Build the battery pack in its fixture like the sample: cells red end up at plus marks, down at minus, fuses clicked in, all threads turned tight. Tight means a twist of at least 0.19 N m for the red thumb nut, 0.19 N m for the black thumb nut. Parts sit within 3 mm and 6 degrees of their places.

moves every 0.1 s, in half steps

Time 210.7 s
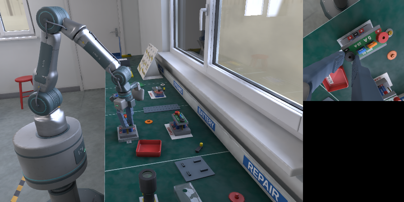C523 R466640501506600507566491575025e392512508

R497496482500618500494
R495496482500622500500
R490496485500622500500
R488496486500622500500
R485496489502622500500
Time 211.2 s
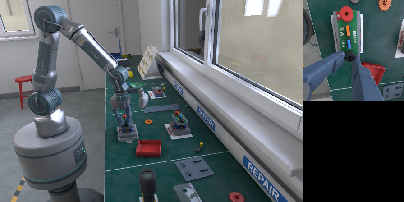C523 R464640496508600498596491474024e390511509

R483496493502614500510
R488496496500572500507
R494496499500528500500
R497498500
R500498500500492500500
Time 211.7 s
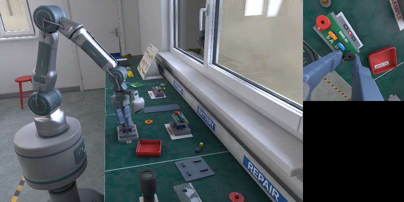C523 R463640495507600494576491436031e389511509

R505498503498450501500
R514498507498404501500
R515498512500382500500
R512498515500378500500
R506498517500378500500
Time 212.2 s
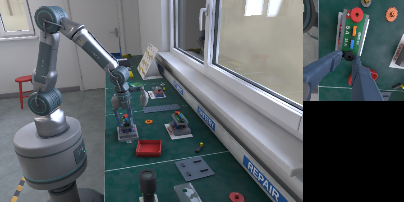C523 R466640498508600502598492520031e391511508

R504498520500378500500
R500498521500378500500
R494498518498386499489
R495498509500426500500
R496496501500480500500
